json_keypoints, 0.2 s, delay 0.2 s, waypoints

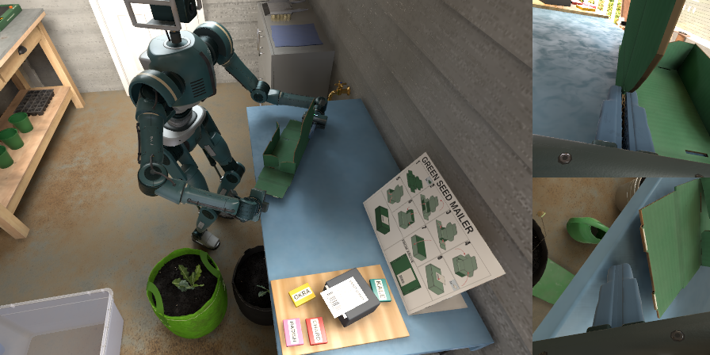R 476 -275 18, -3 71 -70, -2 70 71, 0. L 544 116 58, 2 -99 -11, -100 -2 1, 3. Base. Camera 750 -924 975, -24 61 -76, 93 37 0
{"right": {"points": [478.6, -360.7, 102.3, 475.7, -282.2, 11.0, 475.4, -268.1, 25.3]}, "left": {"points": [542.1, 235.0, 71.2, 532.6, 115.5, 58.5, 555.3, 115.9, 58.3]}, "base": [0.0, 0.0, 0.000]}

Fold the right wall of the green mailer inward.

{"right": {"points": [480.9, -328.2, 106.5, 478.5, -250.0, 14.9, 478.2, -236.0, 29.1]}, "left": {"points": [541.4, 236.9, 71.9, 533.1, 117.4, 59.5, 553.3, 117.7, 59.2]}, "base": [-0.3, 0.1, -0.001]}
